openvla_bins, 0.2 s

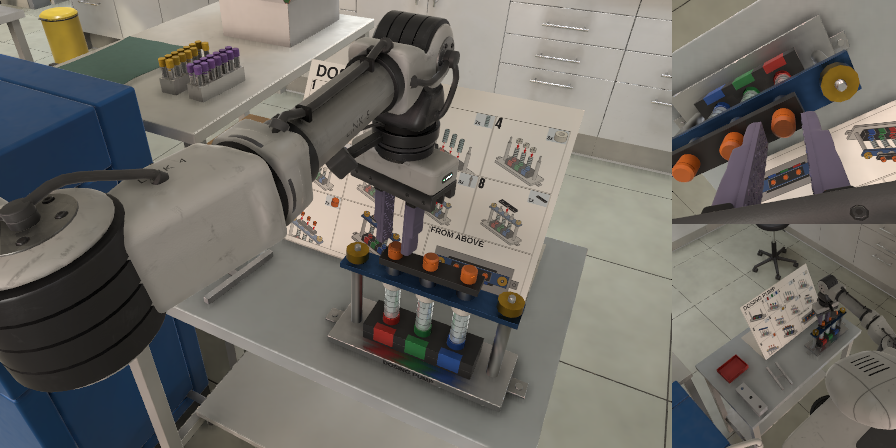R 73 15 638, 1 80 60, -73 -41 55, 27. Base. Camera 579, -1 -79 -61

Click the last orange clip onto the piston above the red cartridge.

124 116 109 128 128 128 115 128 128 128
